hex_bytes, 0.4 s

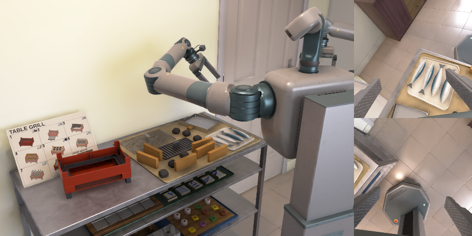R 663 504 1598, 0 100 0, 93 0 -36, 128. L 195 549 1717, 66 75 1, -25 24 -94, 128. Base. Camera 873, 0 40 92, 100 1 0

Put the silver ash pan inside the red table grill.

8028048018008008000006CC7867375DD456A0F000800800800
